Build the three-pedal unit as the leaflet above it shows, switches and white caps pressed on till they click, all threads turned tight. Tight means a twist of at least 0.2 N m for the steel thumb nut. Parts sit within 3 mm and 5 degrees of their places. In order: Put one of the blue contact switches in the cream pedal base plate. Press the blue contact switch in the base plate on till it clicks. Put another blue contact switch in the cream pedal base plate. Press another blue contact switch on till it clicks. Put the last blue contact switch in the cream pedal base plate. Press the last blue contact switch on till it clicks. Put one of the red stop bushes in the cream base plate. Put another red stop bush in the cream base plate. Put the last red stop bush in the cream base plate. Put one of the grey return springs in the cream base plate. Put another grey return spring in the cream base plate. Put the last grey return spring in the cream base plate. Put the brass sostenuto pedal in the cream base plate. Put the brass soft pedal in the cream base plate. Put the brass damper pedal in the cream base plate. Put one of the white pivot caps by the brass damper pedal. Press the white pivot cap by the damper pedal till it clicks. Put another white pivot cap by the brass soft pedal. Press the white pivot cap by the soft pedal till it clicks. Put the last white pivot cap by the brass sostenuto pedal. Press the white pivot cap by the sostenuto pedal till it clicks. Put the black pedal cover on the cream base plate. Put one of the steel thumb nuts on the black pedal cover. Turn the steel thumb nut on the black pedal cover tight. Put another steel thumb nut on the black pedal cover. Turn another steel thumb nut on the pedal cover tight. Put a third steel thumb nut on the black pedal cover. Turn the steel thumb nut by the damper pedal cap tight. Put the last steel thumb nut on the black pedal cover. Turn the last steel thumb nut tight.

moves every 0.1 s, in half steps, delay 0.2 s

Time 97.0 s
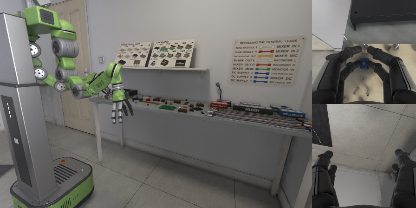C514 R458570438518598491523505597126t518426647i518574647m482574647r482426647e384541476 L366572651521570569591512460010t518513646i518487646m482487647r482514646e297546558

L497502499r500485494
L497506502501502497500
L497508502
L497504499
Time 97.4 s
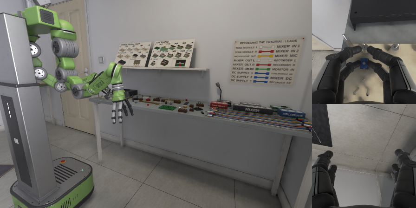C514 R458570438518598491523505597126t518426647i518574647m482574647r482426647e384541476 L366572651521569569591512460010t518513646i518487646m482487647r482514647e296546558

L497504499
hold
L499502498m500514494
L499500496r500484494
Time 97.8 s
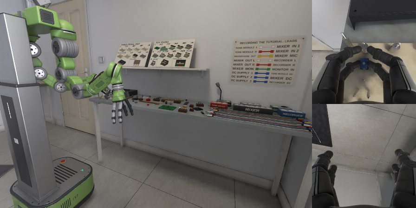C514 R458569438518598491523505597126t518426647i518574647m482574647r482426647e384541476 L366574652522569569591511459010t518513646i518487646m482487647r482514647e296546558

L498500494
L499500496499500498500
L499502498492502496500
L497500502484502494500m500515494
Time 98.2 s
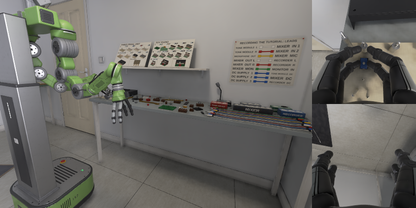C514 R458570438518598491523505597126t518426647i518574647m482574647r482426647e384541476 L366574651522569569591512459010t518513646i518487646m482487647r482513647e296546557

L496502505481502494500
L496502505479502495500
L496500505482500498500m500516494
L496502505486500500500t500503500i500497500m500513494r500489494
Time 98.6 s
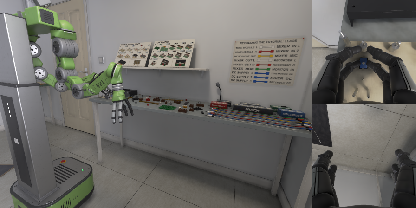C514 R458569438518598491523505597126t518426647i518574647m482574647r482426647e384541476 L366575652525574562590505457010t518513646i518487646m482486647r482513647e296545560

Lt500508500i500492500m500507495r500495495
L497500502497500499500m500506495r500496495
Lm500504496r500497496
Lm500503497r500498497
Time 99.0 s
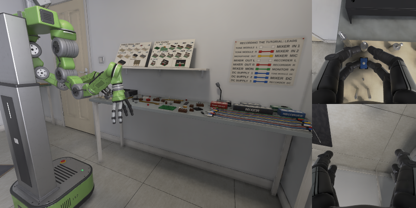C514 R458570438518598491523505597126t518426647i518574647m482574647r482426647e384541476 L366575653526580554590500457015t518516646i518485646m482486646r482514646e298542564

Lm500501499r500498499
Lm500500499r500499500
Lm500499501r500500501
Lm500498501r500501501
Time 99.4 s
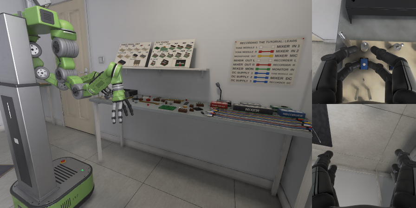C514 R458569438518598491523505597126t518426647i518574647m482574647r482426647e384541476 L366576653526580554590499457025t518521646i518479646m482486644r482515643e298542564

Lm500497502r500502501
Lm500496502r500504501
Lm500496502r500504502
L497492499m500497501
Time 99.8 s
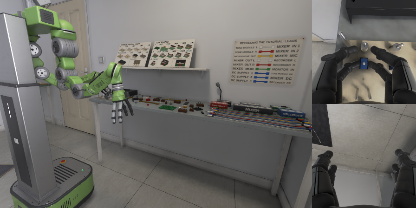C514 R458570438518598491523505597126t518426647i518574647m482574647r482426647e384541476 L366576653526580554590499457025t518521646i518479646m482484645r482516645e298542564

L497486499r500502501
L496482498
L496480498m500499500
L499480498
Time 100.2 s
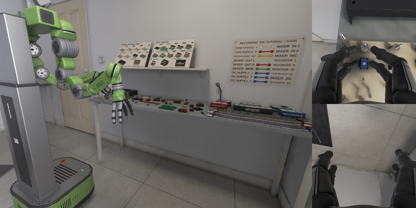C514 R458570438518598491523505597126t518426647i518574647m482574647r482426647e384541476 L366574653526580554590499457025t518521646i518479646m482480646r482520647e298542564

L499482498
hold
L497496499
hold
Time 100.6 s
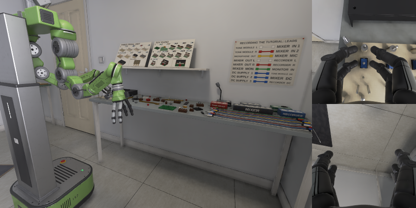C514 R458570438518598491523505597126t518426647i518574647m482574647r482426647e384541476 L365570653526580554590499457025t518521646i518479646m482479646r482521647e298541565

Lt500495500i500504500m500505500r500495500
hold
Li500504500r500495500
Lt500495500i500504500m500505500r500495500
Li500504500m500505500r500495500
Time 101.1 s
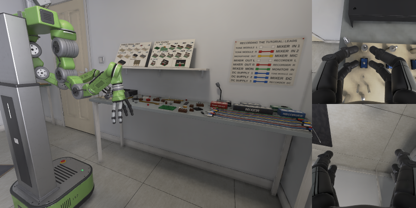C514 R458569438518598491523505597126t518426647i518574647m482574647r482426647e384541476 L365570653526580554590499457019t518517646i518482646m482482647r482518647e298541565

Lt500496500i500504500m500505500r500495500
Lt500495500i500505500m500505500r500495500
Li500505500m500505500r500495500
Lt500495500i500505500m500505500r500495500
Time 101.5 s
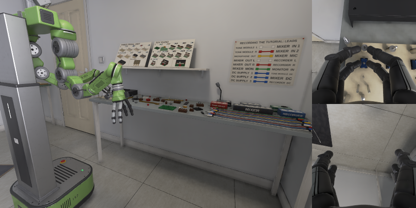C514 R458570438518598491523505597126t518426647i518574647m482574647r482426647e384541476 L365570653526580554590499457010t518512646i518486646m482487647r482512647e298541565

Lt500495500i500505500m500505500r500495500
L497500499i500505500m500504500r500496500
L497506499t500499500i500502500m500502499r500497499
L497512499t500492496i500513494m500514494r500486493
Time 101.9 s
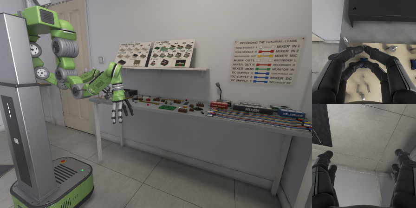C514 R458570438518598491523505597126t518426647i518574647m482574647r482426647e384541476 L365570653526580554590499457000t518506647i518492647m482493647r482507647e298541565

L499514498t500496498i500506497m500507497r500492497
L499516498
L496524498i500505498
L496532498
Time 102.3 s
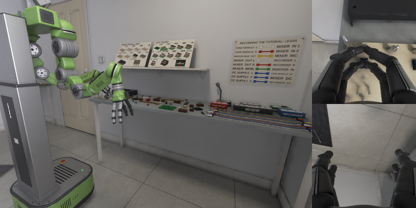C514 R458569438518598491523505597126t518426647i518574647m482574647r482426647e384541476 L366572653526580554590499457000t518505646i518493646m482494647r482506647e298542564

L496540498r500494498
L494542499i500505498m500506498r500495498
hold
hold
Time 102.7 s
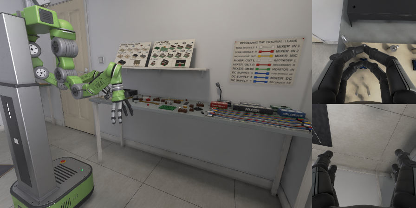C514 R458570438518598491523505597126t518426647i518574647m482574647r482426647e384541476 L366572653527579555590499457000t518505646i518493647m482493646r482505646e298542564

hold
L496536498m500505499
L496530498t500497499i500504498
L496518498r500495499
L496506498
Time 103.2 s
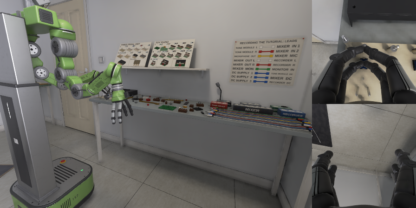C514 R458570438518598491523505597126t518426647i518574647m482574647r482426647e384541476 L366572653527579555590499457000t518505646i518493647m482494646r482506646e298542564

L496494498t500498498
L496484498m500504498
L496478498
L497472499r500496498
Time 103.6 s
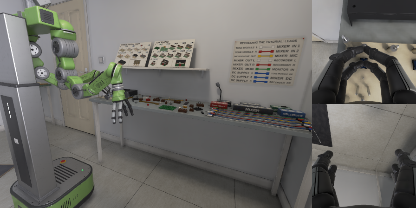C514 R458570438518598491523505597126t518426647i518574647m482574647r482426647e385541476 L366572653526580554590499457000t518505646i518493646m482493647r482506647e298542565

L497462499
L497450499
L497444499r500496498
L497446499
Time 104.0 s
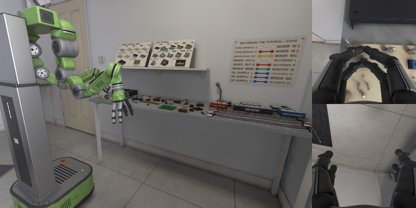C514 R458569438518598491523505597126t518426647i518574647m482574647r482426647e385541476 L365567653526580554590499457000t518506646i518493646m482493646r482506647e299540565

L497458499
L499474498
hold
L497496499
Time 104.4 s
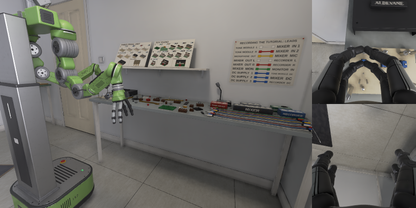C514 R458569438518598491523505597126t518426647i518574647m482574647r482426647e385541476 L365556653526580554590499457000t518506646i518493646m482493646r482506646e300536567

Lm500504498
hold
hold
B500497500
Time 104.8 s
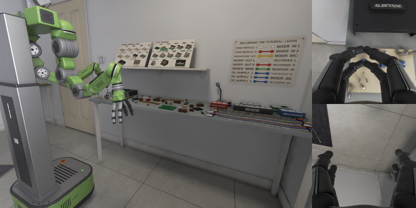C514 R458569438518598491523505597126t518426647i518574647m482574647r482426647e384541476 L365554653526580554590499457000t518506646i518493646m482493646r482506646e301536568

B500490500
Lr500497498 B500483500
B499476500
B499470500
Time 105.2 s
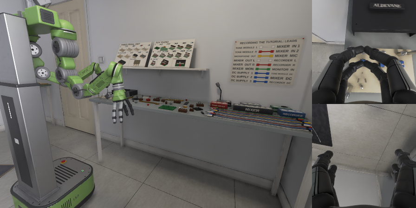C514 R459569437518598490523505597126t518426647i518574647m482574647r482426647e386541475 L367554652526580554590499457000t518506646i518493646m482493646r482506646e302536567

B499464500
B499458500
L500500500 B499453500
B499449501
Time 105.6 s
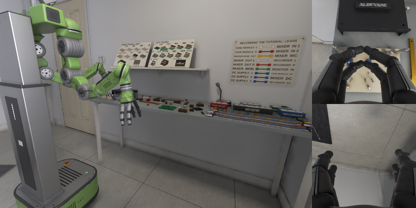C514 R472569431518598491523505597126t518426647i518574647m482574647r482426647e397541470 L380554645526580554590499457000t518506646i518493646m482493646r482506646e313536561

B499445501
Lm500503498 B499441500
B499439500
Lm500503499 B499437500
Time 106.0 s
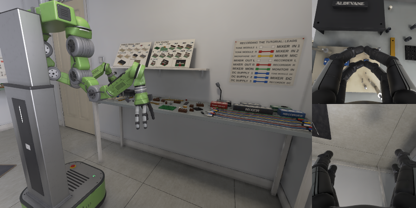C514 R490569423518598491523505597126t518426647i518574647m482574647r482426647e416541460 L397554637526580554590499457000t518506646i518493646m482493646r482506646e333536552

B499436500
B499436500
B498437500
B498438500
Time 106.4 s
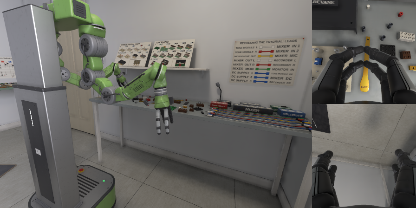C514 R517570409518598491523505597126t518426647i518574647m482574647r482426647e441541448 L424554623526580554590499457000t518506646i518493646m482493646r482506646e357536540

B499440500
Lt500498499 B499443501
B499446501
Li500503499 B499451500
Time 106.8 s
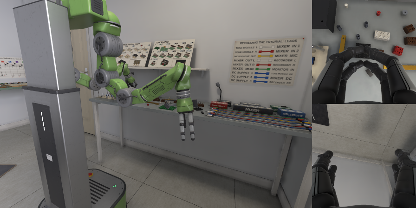C514 R541570397518598491523505597126t518426647i518574647m482574647r482426647e464541437 L448554611526580554590499457000t518506646i518493646m482493646r482506646e381536528

B499456500
B499461500
B499466500
B500473500
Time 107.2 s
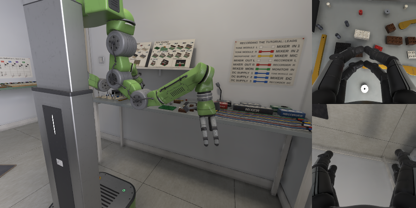C514 R559570388518598491522505597126t518426647i518574647m482574647r482426647e484541427 L466554603526580554590500457000t518506646i518493646m482493646r482506646e400536518

B500480500
B500487500
B500493500
hold
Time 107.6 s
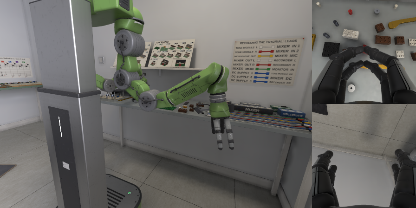C514 R569570384518598491523505597126t518426647i518574647m482574647r482426647e494541422 L476554598526580554590500457000t518506646i518493646m482493646r482506646e411536513

hold
hold
Li500504498
Lt500497499
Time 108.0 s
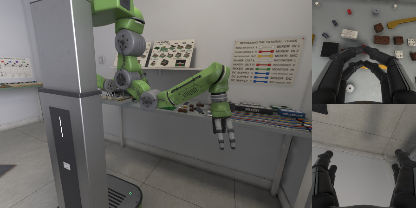C514 R569569383518598491523505597126t518426647i518574647m482574647r482426647e496541421 L476554598526580554590499457000t518506646i518493646m482493646r482506646e412536512

hold
hold
hold
L499500491500498500500t500498499i500503499r500497499
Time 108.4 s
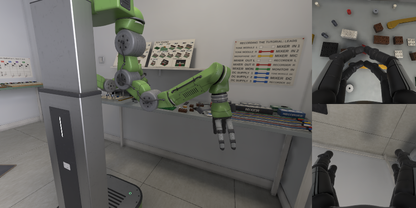C514 R570570383518598491523505597126t518426647i518574647m482574647r482426647e496541421 L477554597526580554590500457000t518506646i518493646m482493646r482506646e412536512

L504504481500496500500t500504500i500497500m500497500r500504500
L510510464500494500500t500513501i500488501m500487501r500513501
L514514449498490501500t500516501i500484501m500483501r500517501
L519520432498486501500
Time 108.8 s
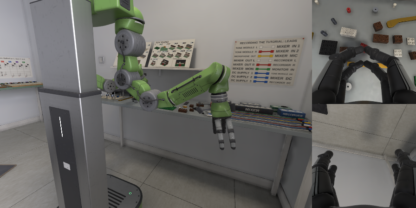C514 R570569383518598491523505597126t518426647i518574647m482574647r482426647e496541421 L477555595525580554591499459000t518508646i518492646m482492646r482508646e413536511

L524524421498482501500i500493500m500493500
L523526417498482501500r500502500
L524524421497482499500
L521526428497484499500m500501500
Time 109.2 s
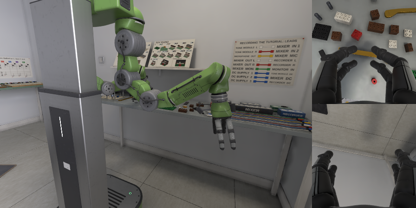C514 R570570383518598491523505597126t518426647i518574647m482574647r482426647e496541421 L482560580518581556595500469029t518523647i518478647m482477647r482523647e413539503

L517526440498488501500t500499500i500501500r500499500
L510526462498492501500
L504524481
L498520494m500501500r500499500
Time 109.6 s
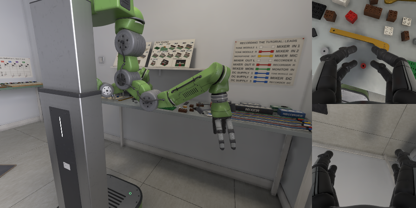C514 R570570383518598491523505597126t518426647i518574647m482574647r482426647e496541421 L486565566512582557598500479029t518522647i518478647m482477647r482523647e414541496

L499514498
L499506498
hold
L497500499
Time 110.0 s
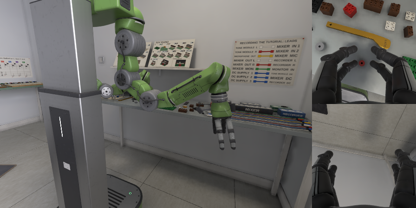C514 R570569383518598491523505597126t518426647i518574647m482574647r482426647e496541421 L486569564511582556598500480027t518522647i518478647m482478647r482522647e414542495

hold
hold
L497498499500496500500
L496498501500490500500
L493498500500484500500
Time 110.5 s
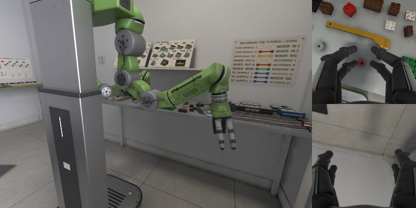C514 R570570383518598491523505597126t518426647i518574647m482574647r482426647e496541421 L486570564511582556598500481027t518522647i518478647m482478647r482522647e414543495

L490500500500478500500
L490510500500480500500
L493522500500486500500
L496532501
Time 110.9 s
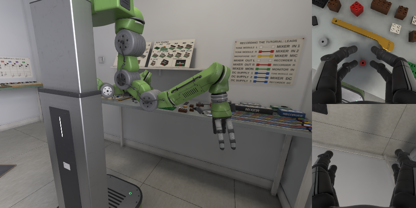C514 R570570383518598491523505597126t518426647i518574647m482574647r482426647e496541421 L485570565505582557600500491027t518522647i518478647m482478647r482522647e416542495

L497532499500498500500
L497526499
L497514499
L497506499
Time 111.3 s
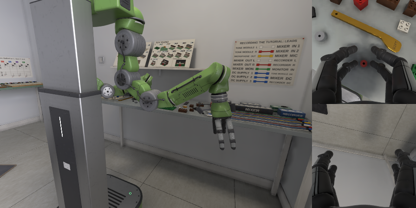C514 R570570383518598491523505597126t518426647i518574647m482574647r482426647e496541421 L484576565501582557600500498027t518522647i518478647m482478647r482522647e416543495

hold
hold
Lt500496500i500503500m500503500r500497500
Lt500494500i500505500m500505500r500495500
Lt500494500i500505500m500505500r500495500
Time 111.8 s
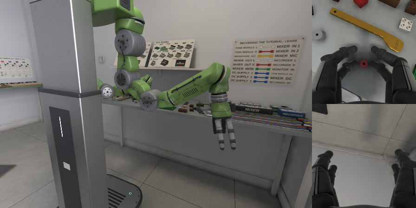C514 R570570383518598491523505597126t518426647i518574647m482574647r482426647e496541421 L484578565501582557600500498027t518522647i518478647m482479647r482522647e416543495

Lt500498500i500502500m500502500r500497500
Lt500495498i500507498m500507498r500493498
Lt500490496i500514495m500514495r500486495
Lt500485494i500521491m500520491r500480491
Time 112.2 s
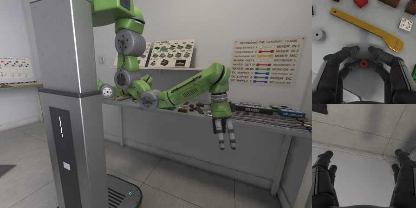C514 R570570383518598491523505597126t518426647i518574647m482574647r482426647e496541421 L484578565501582557600500498017t518516647i518483647m482483647r482517647e416543495

L497490499t500489496i500516493
L497478499t500507503i500491504m500499501r500500501
L499464498t500508503
L497456499m500499502r500500501
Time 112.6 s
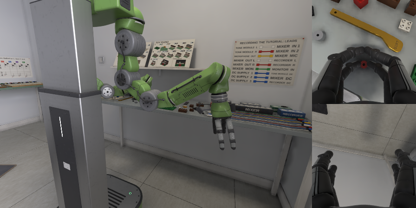C514 R570570383518598491523505597126t518426647i518574647m482574647r482426647e496541421 L484577565501582557600500498000t518507644i518495643m482487645r482514646e416543495

L497460499
L497472499
hold
L499494498m500502499
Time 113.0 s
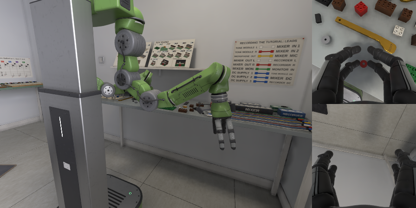C514 R570570383518598491523505597126t518426647i518574647m482574647r482426647e496541421 L484569565501582557600500498012t518514646i518486647m482484648r482516647e417541496

Lr500498499
hold
Lm500502499
L494498502r500498499
